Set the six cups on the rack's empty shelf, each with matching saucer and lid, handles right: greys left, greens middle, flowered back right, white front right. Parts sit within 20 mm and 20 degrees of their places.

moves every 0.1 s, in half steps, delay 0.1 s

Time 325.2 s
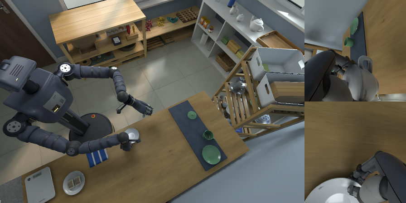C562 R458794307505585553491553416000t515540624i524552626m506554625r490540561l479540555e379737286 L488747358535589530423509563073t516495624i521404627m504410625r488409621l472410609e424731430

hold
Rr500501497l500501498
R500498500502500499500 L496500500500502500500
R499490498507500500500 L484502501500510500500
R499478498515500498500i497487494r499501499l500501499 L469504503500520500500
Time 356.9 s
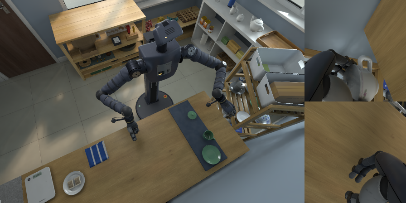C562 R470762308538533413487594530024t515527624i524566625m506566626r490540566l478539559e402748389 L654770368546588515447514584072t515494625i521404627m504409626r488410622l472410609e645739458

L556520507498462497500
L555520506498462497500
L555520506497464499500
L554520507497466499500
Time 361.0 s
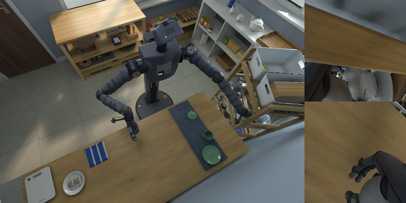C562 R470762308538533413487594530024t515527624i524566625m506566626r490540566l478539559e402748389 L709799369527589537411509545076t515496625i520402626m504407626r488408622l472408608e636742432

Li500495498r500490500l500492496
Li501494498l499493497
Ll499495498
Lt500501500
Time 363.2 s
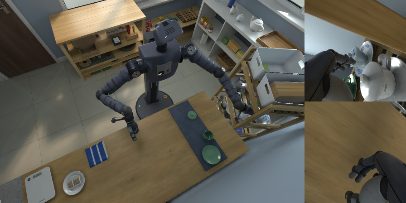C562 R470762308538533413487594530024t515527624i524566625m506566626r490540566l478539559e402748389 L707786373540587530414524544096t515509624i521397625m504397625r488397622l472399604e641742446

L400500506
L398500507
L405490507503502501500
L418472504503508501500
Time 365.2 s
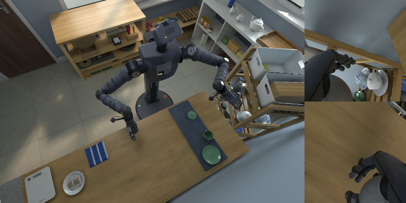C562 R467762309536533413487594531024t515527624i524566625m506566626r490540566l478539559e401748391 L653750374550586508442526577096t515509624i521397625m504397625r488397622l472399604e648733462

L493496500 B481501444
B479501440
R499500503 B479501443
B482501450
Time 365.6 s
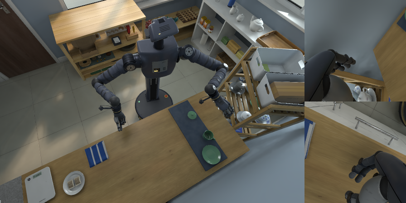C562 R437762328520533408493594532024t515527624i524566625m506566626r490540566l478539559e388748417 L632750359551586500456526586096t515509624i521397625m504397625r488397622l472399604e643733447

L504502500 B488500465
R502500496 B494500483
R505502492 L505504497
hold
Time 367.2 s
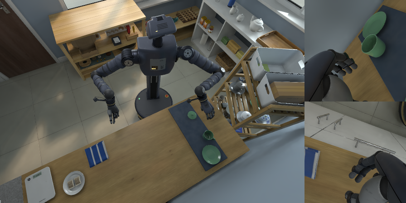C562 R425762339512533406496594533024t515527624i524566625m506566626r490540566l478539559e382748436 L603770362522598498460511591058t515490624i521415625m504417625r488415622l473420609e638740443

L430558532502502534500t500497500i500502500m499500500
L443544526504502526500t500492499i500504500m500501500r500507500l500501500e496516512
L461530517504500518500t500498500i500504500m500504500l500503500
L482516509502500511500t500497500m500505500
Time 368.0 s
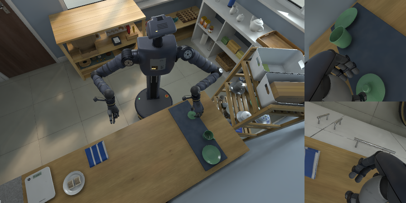C562 R425762339512533406496594533024t515527624i524566625m506566626r490540566l478539559e382748436 L589781368500600500460500592036t515476624i521426625m504424625r488425622l472423609e637745446

L500510500t500505501i500499500m500501500
L498520501
L498532501
L500538500
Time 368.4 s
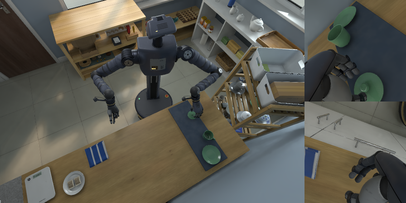C562 R425762339512533406496594533024t515527624i524566625m506566626r490540566l478539559e382748436 L588785368500600500460500592039t515480625i521426625m504426625r488425622l472423609e636746447

L501534502
L500526500
L500514500
hold
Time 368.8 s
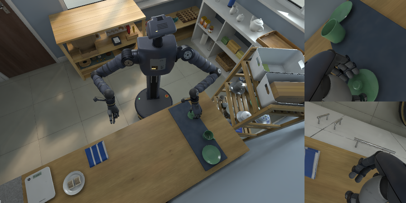C562 R425762339512533406496594533024t515527624i524566625m506566626r490540566l478539559e382748436 L588791368500600501460500592040t515480625i521425625m504426625r488425622l472423609e636748449

hold
Lt500495500i500504500m500504500r500505500l500503500
Lt500494500m500505500r500506500l500504500
Li500505500m500505500r500506500l500504500
Lt500495500i500504500m500505500r500506500l500504500
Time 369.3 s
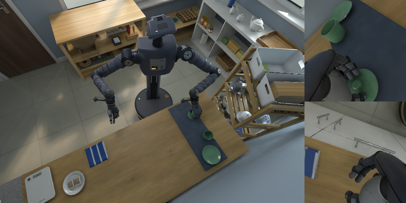C562 R425762339512533406496594533024t515527624i524566625m506566626r490540566l478539559e382748436 L588791368500600500460500592031t515476625i521429625m504430625r488430622l472426609e636748449

Lt500495500i500504500m500505500r500506500l500505500
Lt500495500i500504500m500505500r500506500l500505500
Lt500495500i500504500m500505500r500506500l500505500
Lt500495500i500504500m500505500r500506500l500505500
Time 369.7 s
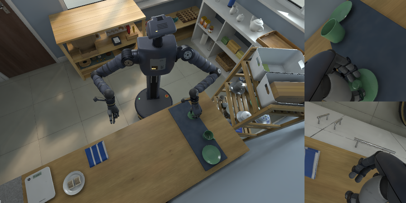C562 R425762339512533406496594533024t515527624i524566625m506566626r490540566l478539559e382748436 L588791368500600500460500592021t515470625i521434625m504436625r488437622l472432609e636748449

Lt500495500i500505500m500505500r500506499l500506500
Lt499495500i500505500m500505500r500506499l500506500
Lt499500499i500505500m499500500r500506500l500506500
Li500505500m500500499l500506500
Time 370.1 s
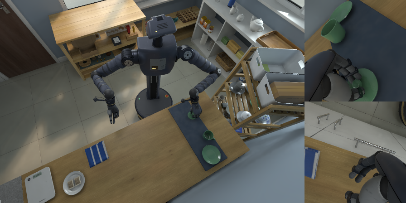C562 R425762339512533406496594533024t515527624i524566625m506566626r490540566l478539559e382748436 L588790368500600500460500592013t515468625i521439625m504440626r488445621l472439609e636748449

Lt500493498i500501499m500502499r499500500
Lt501487497i500502499m500504499r500499500
Lt501485496i500503498m500504499
Li499505498
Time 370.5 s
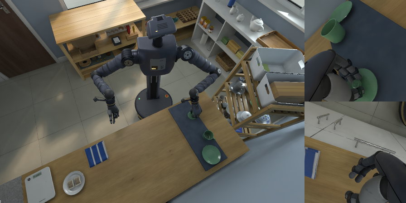C562 R425762339512533406496594533024t515527624i524566625m506566626r490540566l478539559e382748436 L588791368500600500460500592011t515466624i521440625m504440625r487446622l472444609e636748449

Lt501489497m501505498
hold
hold
L500482500t500489497
L502460499
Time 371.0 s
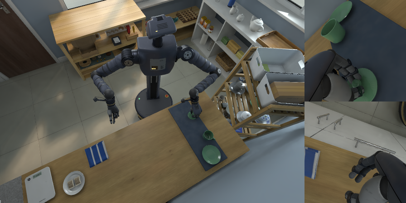C562 R425762339512533406496594533024t515527624i524566625m506566626r490540566l478539559e382748436 L588791368500600500460500592011t516466625i521440625m504440625r488446622l472444609e636748449

L506436487497498499500
L511420472
L519416455500496500500t500488496i500506498m500506498
L529420440501494502500t500486496i500507498e492478446
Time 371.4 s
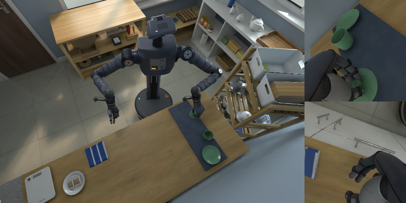C562 R425762339512533406496594533024t515527624i524566625m506566626r490540566l478539559e382748436 L590778365500600499459501591011t516465625i521440625m504440626r488446622l472444609e636745445

L535426431500492500500t501485495m500507497e487480442
L540432428500488500500e484480440
L547448424500482500500
L555464421499476498500
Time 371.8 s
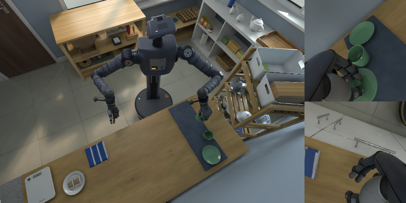C562 R425762339512533406496594533024t515527624i524566625m506566626r490540566l478539559e382749436 L597761351500600500453500588010t516465624i521440625m503440626r488446622l472444609e634741432

L560488423499472498500
L562510426499468498500
L562530433499464498500
L557540444497464499500
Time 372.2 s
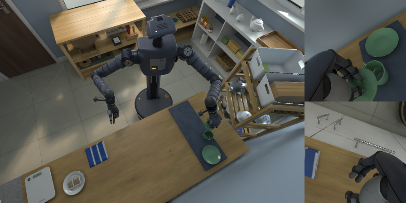C562 R425762339512533406496594533024t515527624i524566625m506566626r490540566l478539559e382748436 L612758332500600500433500574010t516464624i521440625m503440626r488446622l472444609e626739418

L545538458497470499500
L533530473499478498500
L516516488499488498500t500487496i499508498
hold
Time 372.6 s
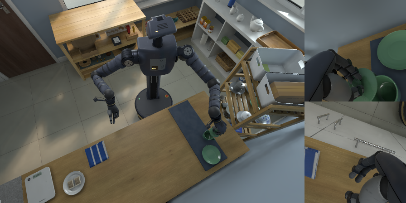C562 R425762339512533406496594533024t515527624i524566625m506566626r490540566l478539559e382748436 L621766323500600500419500559010t516464624i521440625m503440626r488446622l472444609e622740413

L501500502
hold
hold
hold
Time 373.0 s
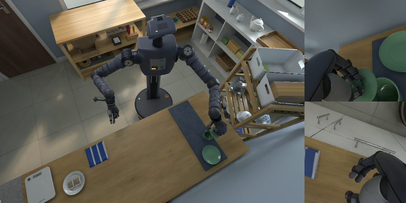C562 R425762339512533406496594533024t515527624i524566625m506566626r490540566l478539559e382748436 L621766323500600500419500559010t516465625i521440626m503440626r488446622l472444609e622740413

L489508497
L476516496
L465524493
L463530493
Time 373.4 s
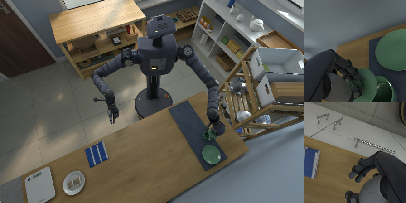C562 R425762339512533406496594533024t515527624i524566625m506566626r490540566l478539559e382748436 L617769322500600500419500559010t516465625i521440626m503440626r488446622l472444609e620742412

L474534495e490510495
L487530498
L496522500
L497514499
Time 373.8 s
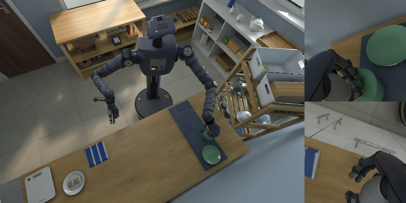C562 R425762339512533406496594533024t515527624i524566625m506566626r490540566l478539559e382749436 L613775322500600500419500559010t516465625i521440626m503440626r488446622l472444609e618743412

L500506500t499487495m501508496
L500502500
hold
hold
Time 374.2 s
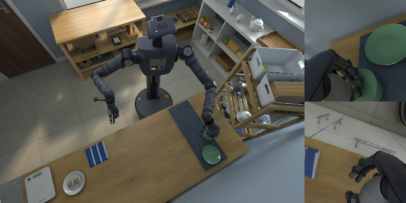C562 R425762339512533406496594533024t515527624i524566625m506566626r490540566l478539559e382749436 L613776321500600499419500559010t515466624i521441625m504440625r488446622l472444609e618744412

Lt500489497i500505498m501505498
Lt500496499i500501499m500502499
Lt500501500i500499500m500499500r500499500l500499500
Lt500502500i500498500m500498500r500497500l500497500
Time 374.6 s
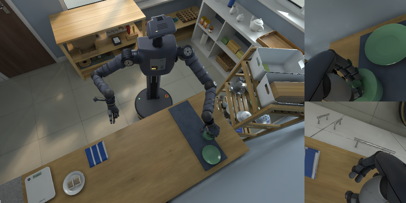C562 R425762339512533406496594533024t515527624i524566625m506566626r490540566l478539559e382749436 L613777321500600500419500559011t515466625i521440625m504440625r488446622l472444609e618744412

Lt500503500i500497500m500497500r500496500l500496500
Lt500504500i500495500m500496500r500495500l500495500
Lt500513500i500488500m500488500r500486500l500484500
Lt501523499i500482500m500483500r500481500l500479500
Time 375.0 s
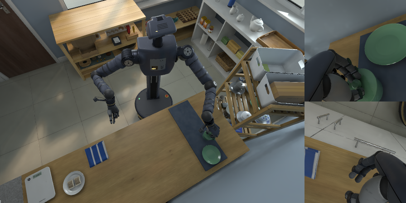C562 R425762339512533406496594533024t515527624i524566625m506566626r490540566l478539559e382749436 L613777321500600500419500559019t515470625i521436625m504436625r488441622l472439609e618744412

Lt501527499i500477500m500479500r500477500l500473499
Lt500525499i500475500m500476500r500475500l499478497
Lt500519500i500478500m500477500r500481500l501483495
Lr500484499l501489495
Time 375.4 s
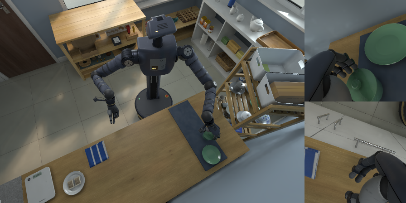C562 R425762339512533406496594533024t515527624i524566625m506566626r490540566l478539559e382749436 L613777321500600500419500559078t515501624i521407626m503408626r488411622l471408608e618744412

Lt500505500r500489499l501492497
hold
hold
hold
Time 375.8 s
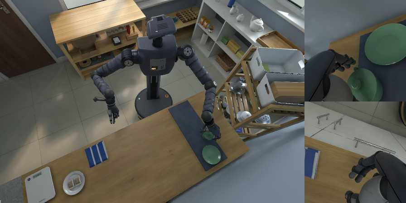C562 R425762339512533406496594533024t515527624i524566625m506566626r490540566l478539559e382749436 L613777321500600500419500559096t515509624i521398625m503397625r487398621l473399604e618744412

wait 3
L500490500
L501474502500502500500
L506450506502504499500
L511432510501508497500
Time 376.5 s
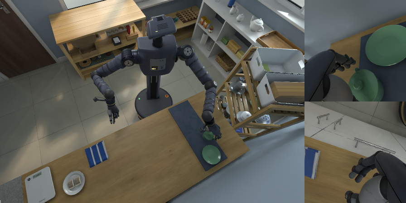C562 R425762339512533406496594533024t515527624i524566625m506566626r490540566l478539559e382749436 L613774322500600500419500559096t515509624i521398625m503397625r487398621l473400604e618743412

L514424510500518496500
L516430511501526494500
L511450507502530492500
L506474501501534490500
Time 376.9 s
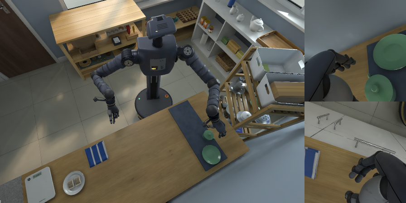C562 R425762339512533406496594533024t515527624i524566625m506566626r490540566l478539559e382749436 L616759324504600500428503569096t515509624i521398625m503397625r487398621l473400604e623737413

L503492498501536490500
L500504496501536490500e519492519
L498516497501536490500
L496522498501536490500
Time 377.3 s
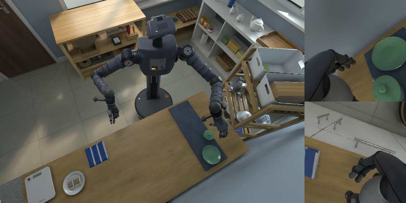C562 R425762339512533406496594533024t515527624i524566625m506566626r490540566l478539559e382749436 L617756323512599499452507588096t515509624i521398625m503397625r487398621l473400604e628735418

L492526498501536490500
L492528498501536490500
L490530499501536490500
L488532500501536490500
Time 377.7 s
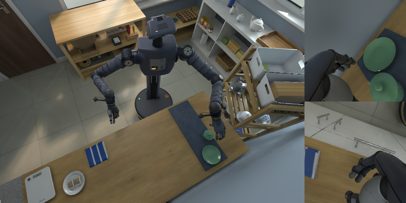C562 R425762339512533406496594533024t515527624i524566625m506566626r490540566l478539559e382749436 L615761323519598496476509597096t515509624i521398625m503397625r487397621l473400604e629736421

L487534501501536490500
L487534501501534490500
L490528499500528493500
L493518500500520496500
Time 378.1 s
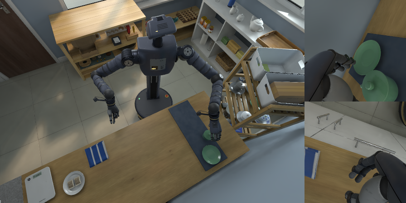C562 R425762339512533406496594533024t515527624i524566625m506566626r490540566l478539559e382749436 L612769323525596490507509599096t515509624i521398625m503397625r487397621l473400604e631738425

L497510502501510497500
hold
hold
L499506498499498494500
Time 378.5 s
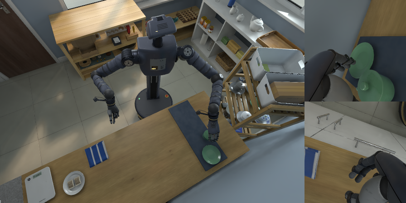C562 R425762339512533406496594533024t515527624i524566625m506566626r490540566l478539559e382749436 L612771323526596488514508599096t515509624i521398625m503397625r487397621l473400604e631739426

L497516499499498487500
L491526501498496478500
L491532501495494470500
L490536499494496468500
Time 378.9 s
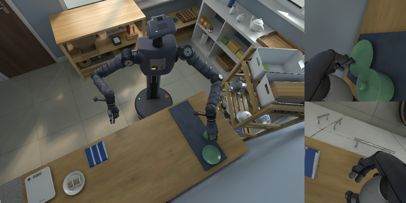C562 R425762339512533406496594533024t515527624i524566625m506566626r490540566l478539559e382749436 L612774322536593488512508599096t515509624i521398625m503397625r487397621l473400604e630740425

L491536501495496470500
L496536500498496473500
L502534499497496480500
L504528500498498489500
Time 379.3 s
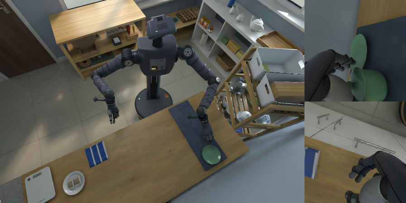C562 R425762339512533406496594533024t515527624i524566625m506566626r490540566l478539559e382749436 L611782322556582487511508599096t515509624i521398625m503397625r487397621l473400604e626745423

L507520500
Le502496499
hold
hold
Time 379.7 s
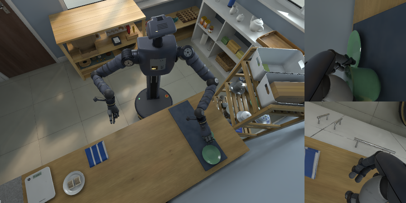C562 R425762339512533406496594533024t515527624i524566625m506566626r490540566l478539559e382749436 L612786322560579487510509599096t515509624i521398625m503397625r487397621l473400604e625747423

hold
Lt500495500i500503500m501505500r500506500l500505502
hold
Lt500495500i500504500m500505500r500506500l500505502
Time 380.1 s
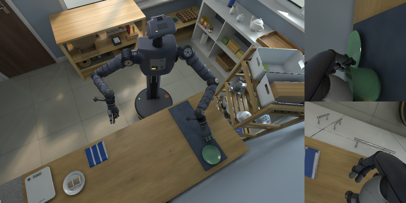C562 R425762339512533406496594533024t515527624i524566625m506566626r490540566l478539559e382749436 L612786322560579487511509599089t515505624i521401626m504401625r488402621l473406607e625746423

Lt500495500i500504500m500505500r500506500l499506502
Lt500495500i500504500m500505500r500506500l499506501
Lt500495500i500504500m500505500r500506500l499503500
Lt500495500i500504500m500505500r500506500l499500499
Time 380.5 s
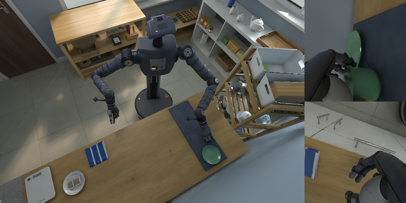C562 R425762339512533406496594533024t515527624i524566625m506566626r490540566l478539559e382749436 L612786322560579487511509599077t515499624i521406626m504407625r488409621l473417611e625746423

Lt500495500i500504500m500505500r500506500l499498498
Lt500495500i500504500m500505500r500505500l499497498
Lt500495500i500504500m500505500r500505500
Lt499500500i500504500m499500500r500500501l500503499
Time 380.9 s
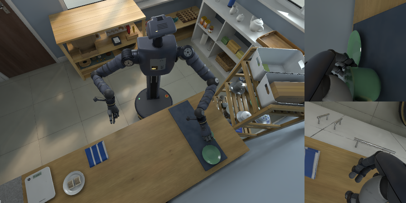C562 R425762339512533406496594533024t515527624i524566625m506566626r490540566l478539559e382749436 L612786322560579487511509599069t515495624i521410626m504411625r487414621l473415609e625746423

Li500504500l500505500
Li500504500m500499500l500506500
Lt500499500i500499500r500499499
Lt501490500i500503500m501502500r500500499l500495500
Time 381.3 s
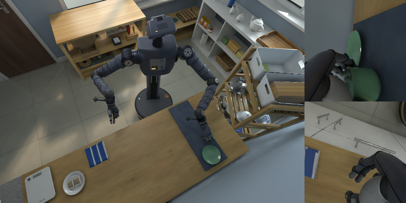C562 R425762339512533406496594533024t515527624i524566625m506566626r490540566l478539559e382749436 L612786322560579487510509599069t515496624i521413626m504411625r487413622l472421609e625746423

Lt501481500i500507500m500505500r500501500
L500500500t501476498i500511499m500507499r500503500
Lt501478498i500512499
Li500513499m500509499l500501500
Lr501504500
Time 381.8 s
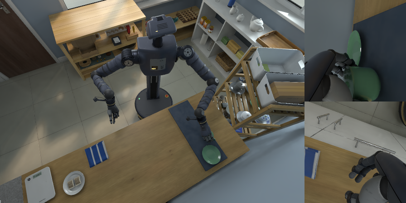C562 R425762339512533406496594533024t515527624i524566625m506566626r490540566l478539559e382749436 L612786322560579487511509599065t515492625i521413625m504411625r487414622l472415609e625746423

hold
Lt500478498
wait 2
L499496503499504498500
L499494503499512498500
L500494504500522500500
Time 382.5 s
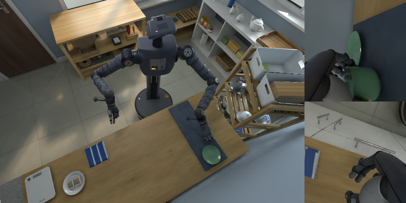C562 R425762339512533406496594533024t515527624i524566625m506566626r490540566l478539559e382749436 L612786322560578484515509599065t516493625i521414625m504412625r488414622l472416609e626746424

L499494506500530500500
L501496506500534500500
L503498505500536500500
L503498505500536500500
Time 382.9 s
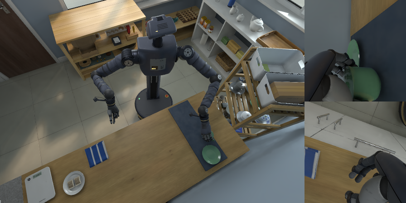C562 R425762339512533406496594533024t515527624i524566625m506566626r490540566l478539559e382749436 L612785323555578472536508593065t516493625i521414625m504412625r488414622l472416609e631743429

L503498505500536500500
L503498505500536500500
L503498505500536500500
L502498503501536502500
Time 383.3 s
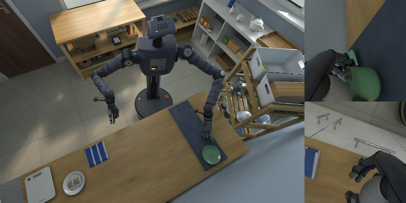C562 R425762339512533406496594533024t515527624i524566625m506566626r490540566l478539559e382749436 L612786323544578456563508577065t516493625i521414625m504412625r488414622l472416609e637736435

L502498503501536502500
L505498504500536500500
L507498503500536500500t498478498
L507498503500534500500e503490501
